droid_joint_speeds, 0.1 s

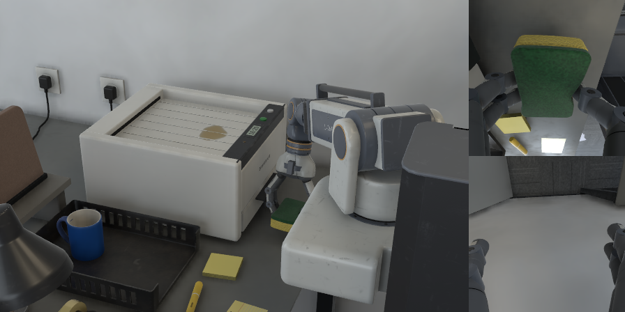R joints -16 111 252 0 -111 -74, 651 7 446, 0 0 -100, 0 100 0, 126, tips 0 -75 146, 12 74 147, -12 74 147. L joints 35 72 34 -10 -83 52, 342 423 67, -26 3 -97, -10 -100 0, 49, tips 0 33 145, 12 -34 146, -12 -33 146. Torso joints 687. Camera -1013 28 962, 82 33 -47, 37 -93 0

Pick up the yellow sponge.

[0.00, 0.00, 0.000, 0.00, 0.00, 0.00, 0.00, 0.000, 0.000, 0.000, 0.000, 0.000, 0.000, 0.000, 0.000, 0.000, -0.01, 0.53, 0.001, 0.02, -0.53, -0.04, 0.74, 0.000, 0.000, 0.000, 0.000, 0.000, 0.000, 0.000, 0.000, 0.000, 0.000]
